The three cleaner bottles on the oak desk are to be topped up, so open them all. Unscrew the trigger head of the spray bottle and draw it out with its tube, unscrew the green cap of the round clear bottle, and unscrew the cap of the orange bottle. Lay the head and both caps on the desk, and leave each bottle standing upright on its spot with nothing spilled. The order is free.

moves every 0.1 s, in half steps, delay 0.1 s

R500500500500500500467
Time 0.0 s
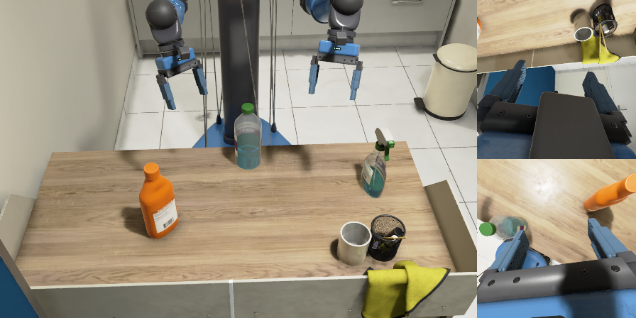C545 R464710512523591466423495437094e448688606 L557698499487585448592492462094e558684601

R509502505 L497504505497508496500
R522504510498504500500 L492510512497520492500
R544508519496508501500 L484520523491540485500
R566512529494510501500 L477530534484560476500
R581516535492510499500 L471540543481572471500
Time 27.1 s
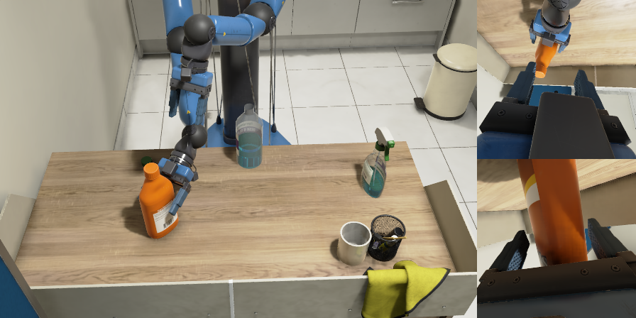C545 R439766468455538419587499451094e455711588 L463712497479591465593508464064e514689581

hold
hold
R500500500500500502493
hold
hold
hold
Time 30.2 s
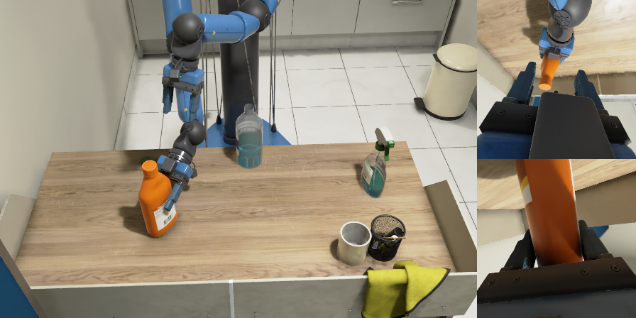C545 R439764470458538418589500454064e454715592 L457714505484596477591505459064e510686581

R510476582498474500500 L447506582527514479500
R512482595496468501500 L457504568523512482500
R511486600496466501500 L468504550518508487500
R511490602496466503500 L483504529511506492500
R511490602496468503500 L494500513
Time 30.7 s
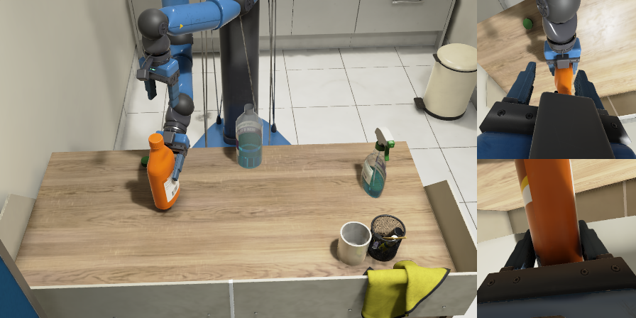C545 R443761497485539409599500483064e447731630 L445716523500600499587500450064e497672583

R512490597496470501500 L503498504502500500500
R511490589496470501500
R508490570496476501500
R504492548496484501500
R502492524
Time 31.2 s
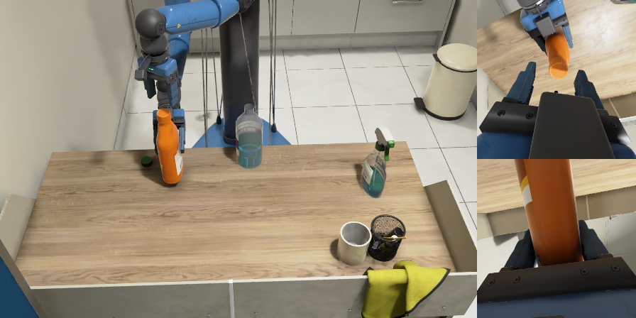C545 R446761517506538408600500507064e446732650 L445716523500600500587500450064e497671582

R501494508498498500500
R500494500
hold
R500494502
hold
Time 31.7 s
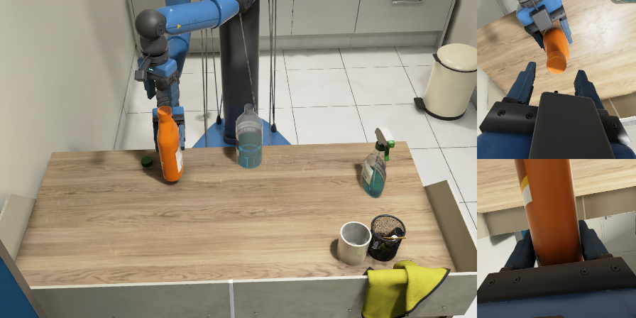C545 R446761519508538408600500509064e447732653 L445716523500600500587500450064e497671582

hold
L501498504
hold
hold
R501494504498500498500 L503508504
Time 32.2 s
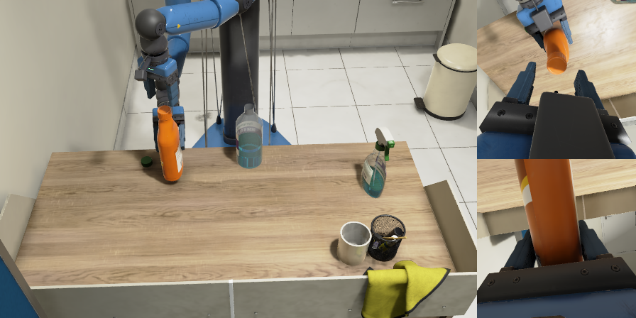C545 R446761519508538408600500509064e447732653 L445716523500600500587500450064e497671583

R501494506 L503518504
R503494506 L500532502
R503492506 L500540500498500500500
L500540502
L500532502
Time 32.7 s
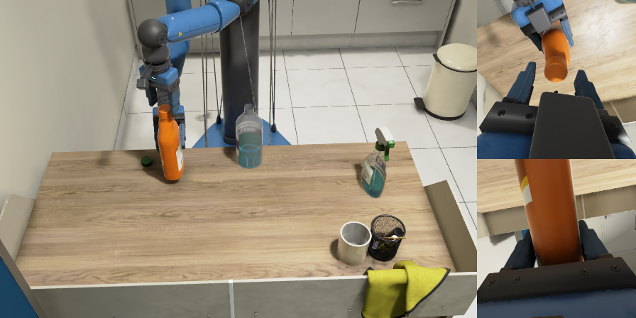C545 R446760520508537408600500509064e447732654 L445724523500600500587500450064e498674583

L500518502
L500506502
L500500502
hold
hold
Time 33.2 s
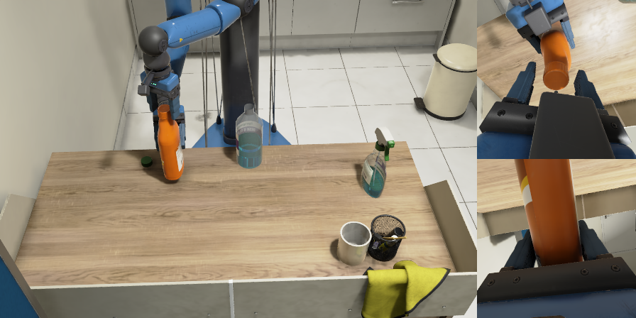C545 R446760520508537408600500509064e447732654 L445728523500600499587500450064e498675584

hold
hold
L502498502
R503492504
hold
hold
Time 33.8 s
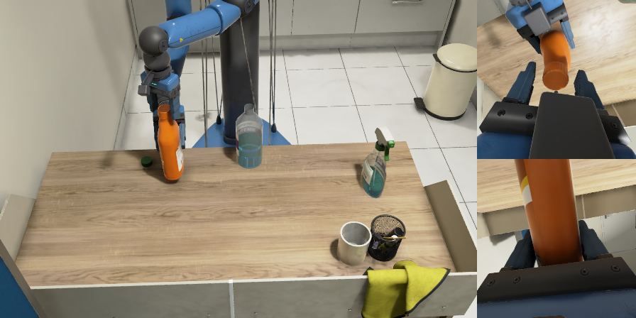C545 R446760520508537408600500509064e447732654 L445728523500600499587500450064e498675584

R500496502
hold
L500498502500500500460
L500498502500500500460
L500498502500500500460
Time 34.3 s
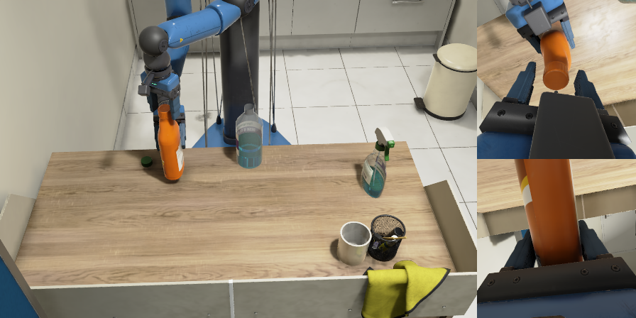C545 R446760520508537408600500509064e447732654 L445728523500600500587500450064e498675584

L500498502500500500460
L500498502500500500461
hold
hold
hold
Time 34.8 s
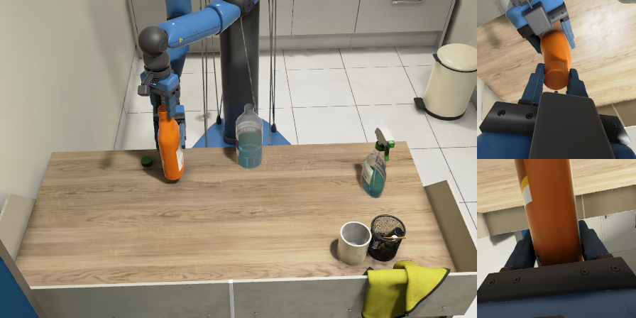C545 R446760520508537408600500509064e447732654 L445728523500600500587500450038e498674583

hold
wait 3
L502498502500494500500
L502498502500486500500
R500494502498502500500 L500498502500466502500
R500494502498504500504 L501498504500446502500
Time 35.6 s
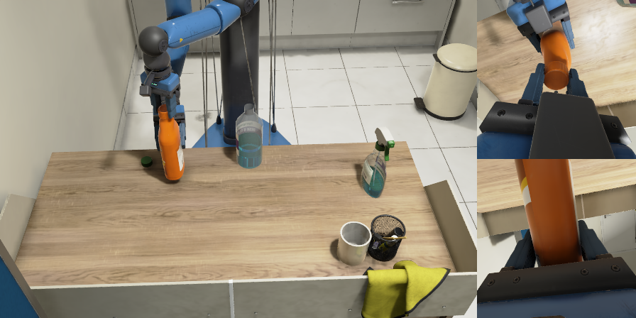C545 R446760520509537408600499509063e447732654 L446728523500600499590499457038e498674583

R496496501500510500500 L497498505500422502500
R496496501500514500500 L495498507501404504500
R494496499500518500504 L495496505501392506500
R496496501500520500500 L497496505503390506500
R500496500500518498500 L499496506503392504500
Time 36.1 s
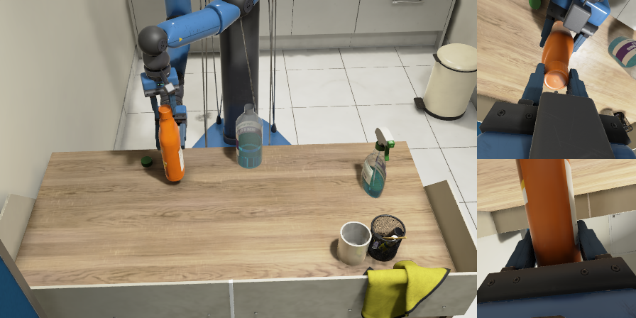C545 R446760520498538407600501498062e446732655 L445728522501600498590500544038e498675584

R502496500500518498500 L501496506502392502500
R502496500500518498500 L501496506503394504500
R500494500500516498500 L499496506503394504500
R500496500500516498500 L499496506502394502500
R500496498500518498500 L499496506502394502500
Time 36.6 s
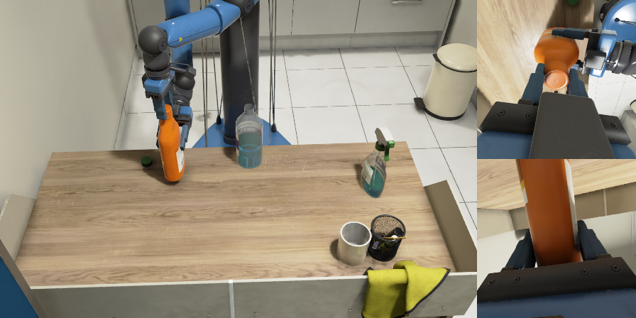C545 R445760520485537408599500484061e445732654 L445728523501600498521502598038e498675584

R500496498500518498500 L501496506503392504500
R500496500500518498500 L501496506503392504500
R500496500500518498500 L501496506505394503500
R498496498500516498500 L499496506505394503500
R498496498500516498500 L499496506502392502500
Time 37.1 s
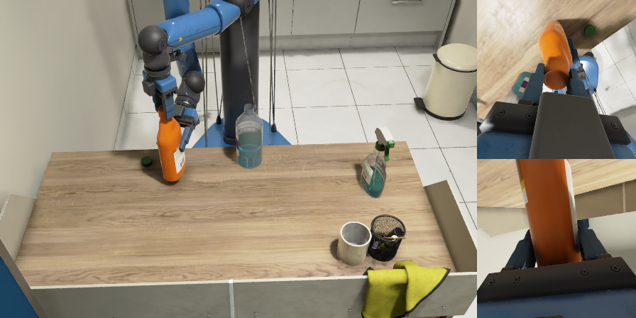C545 R445760520470537412595500468061e445732650 L446728522501600498428502569038e498675584

R498496500498518498500 L501496508504394501500
R498496500500518500500 L501496508505394503500
R498496500500518500500 L501496506505394503500
R498494498498518498500 L501496506504392501500
R500496500498518498500 L501496506504392501500
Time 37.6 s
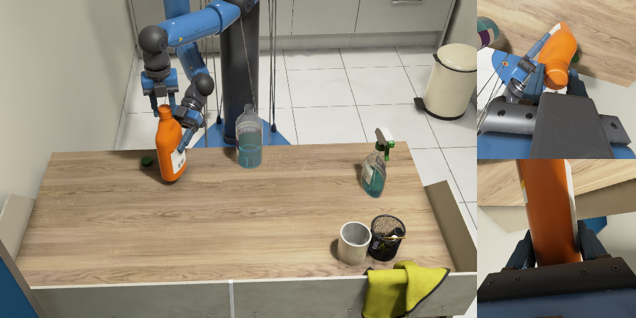C545 R444760520456537418588500453061e446732645 L445728522500600498403500476038e498675584

R498496500498518500500 L501496508504394501500
R498494500498516500500 L501494508505394503500
R498494500500516500500 L501496506502392502500
R498494502502516500500 L503498504500394500500
R498494502500514500500 L501496504500394500500
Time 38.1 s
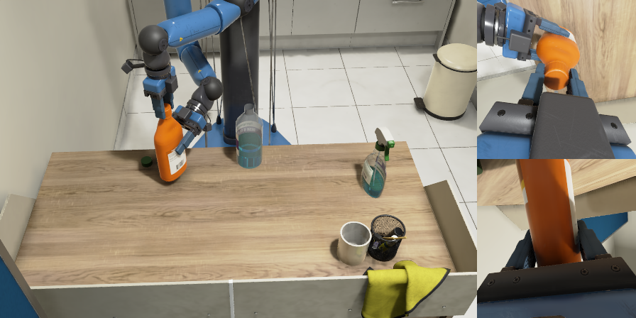C545 R444760520444537426579499439061e449732639 L445727523500600500469500405038e498674583

R500494502500510500500 L501494504500396500500
R500494502500506500500 L500488502500404500500
L502486502500416500500
L502490502500442500500
L501494504500466500500
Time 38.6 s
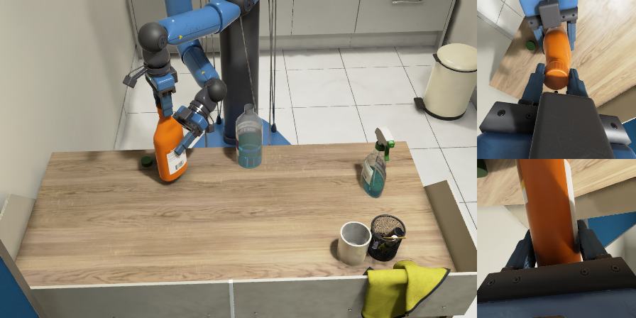C545 R444760520439537430575499434061e450732636 L445725523500600500554500416038e498674583

hold
L501496504500496500500
L502498502
hold
L500496502
